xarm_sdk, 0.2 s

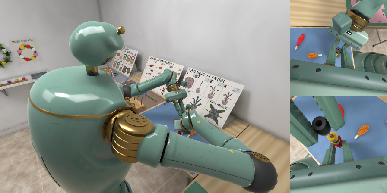R 461 -112 100, 35 49 -80, 82 -57 1, 19. L 466 -101 200, -17 -68 -71, -97 25 -1, 14. Base. Camera -70 -494 688, 52 68 -51, 79 -61 -2
right.set_servo_cartesian([460.5, -112.4, 100.5, 179.4, -37.0, 55.7])
right.set_gripper_position(146)
left.set_servo_cartesian([466.3, -100.6, 200.2, -179.5, -44.7, -105.1])
left.set_gripper_position(107)
base.move(0.0, 0.0, 0.0)

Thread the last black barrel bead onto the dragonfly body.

right.set_servo_cartesian([460.6, -112.4, 100.6, 179.4, -37.0, 55.6])
right.set_gripper_position(4)
left.set_servo_cartesian([465.4, -104.3, 199.8, -179.4, -44.7, -105.1])
left.set_gripper_position(0)
base.move(0.0, -0.2, 0.0)
